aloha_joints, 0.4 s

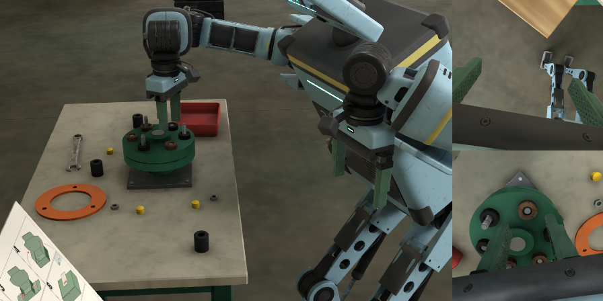R joints 130 39 -83 103 101 -102 -62, 491 -180 172, 0 -1 -100, 79 61 -1, 44. L joints 153 78 -90 118 -66 115 -134, 361 393 250, 0 0 -100, 0 -100 0, 110. Torso joints 377. Base. Camera 993 1224 817, -38 -82 -44, -90 43 -2
[2.677, 1.354, -1.565, 2.064, -1.153, 2.013, -2.336, 1.00, 2.265, 0.684, -1.442, 1.799, 1.769, -1.782, -1.083, 0.40, 0.377, 0.000, 0.000, 0.000]

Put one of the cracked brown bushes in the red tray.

[2.677, 1.355, -1.565, 2.064, -1.153, 2.014, -2.336, 1.00, 2.181, 0.703, -1.470, 1.841, 1.691, -1.717, -1.077, 0.40, 0.377, 0.000, 0.000, 0.000]
